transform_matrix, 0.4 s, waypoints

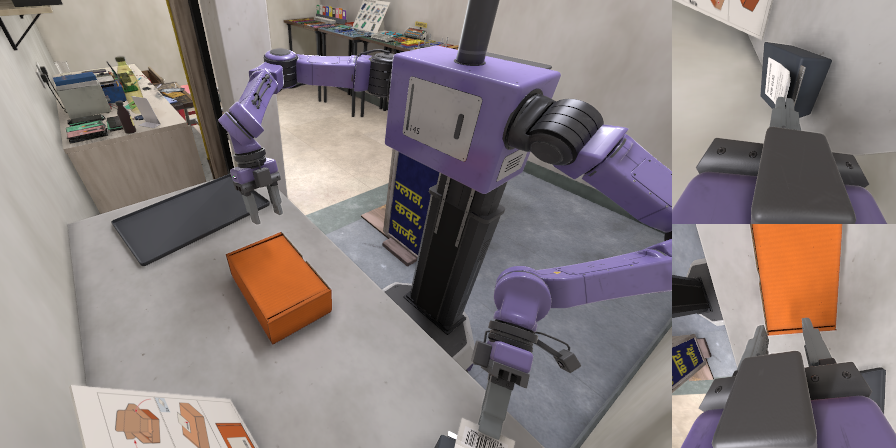R 529 -142 982, 1 29 -96, 100 3 2, 50. L 481 446 910, 71 37 -59, -52 -27 -81, 0. Base. Camera 788 465 1465, -48 -62 -63, -79 61 0
right matrix: -0.031 0.999 0.007 0.529 0.958 0.028 0.285 -0.142 0.285 0.015 -0.958 0.982; gripper: 0.050
left matrix: 0.462 -0.525 0.715 0.481 -0.887 -0.274 0.372 0.446 0.001 -0.806 -0.592 0.910; gripper: 0.000
base: 0.000 0.000 0.000

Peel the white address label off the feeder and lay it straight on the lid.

right matrix: 0.007 0.997 0.076 0.590 0.924 -0.036 0.380 -0.178 0.382 0.068 -0.922 0.979; gripper: 0.028
left matrix: 0.416 -0.604 0.680 0.489 -0.910 -0.270 0.316 0.402 -0.007 -0.750 -0.661 0.961
